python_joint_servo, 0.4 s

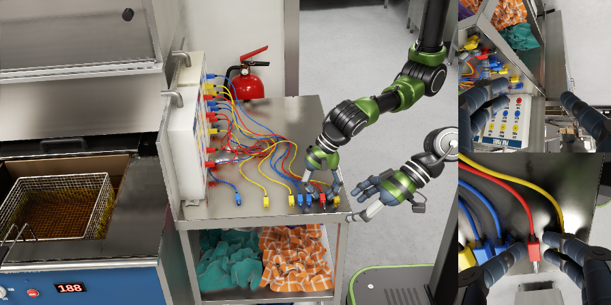R joints -41 -9 108 -20 -66 -133, 387 27 18, -3 15 -99, -100 0 3, 19, tips 0 -19 146, 12 17 147, -12 18 147. L joints -9 -47 141 -39 -50 -76, 342 206 141, 62 -29 -73, 42 91 0, 60, tips 0 39 145, 12 -38 147, -12 -38 147. Torso joints 758. Base. Camera 557 952 878, 7 -80 -60, -100 -2 -9
right.servo_j([-0.718, -0.154, 1.886, -0.356, -1.148, -2.316])
right.gripper.move(0.019)
right.move_thumb(0.000, -0.019, 0.146)
right.move_index(0.012, 0.017, 0.147)
right.move_middle(-0.012, 0.018, 0.147)
left.servo_j([-0.165, -0.824, 2.463, -0.677, -0.878, -1.320])
left.gripper.move(0.060)
left.move_thumb(0.000, 0.039, 0.145)
left.move_index(0.012, -0.038, 0.147)
left.move_middle(-0.012, -0.038, 0.147)
torso.move(0.758)
base.move(0.000, 0.000, 0.000)

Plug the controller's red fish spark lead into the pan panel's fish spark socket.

right.servo_j([-0.718, -0.154, 1.884, -0.356, -1.145, -2.315])
right.gripper.move(0.008)
right.move_thumb(0.000, -0.014, 0.146)
right.move_index(0.012, 0.012, 0.147)
right.move_middle(-0.012, 0.013, 0.147)
left.servo_j([-0.166, -0.823, 2.463, -0.677, -0.880, -1.320])
left.move_thumb(0.000, 0.040, 0.146)
left.move_middle(-0.012, -0.039, 0.147)
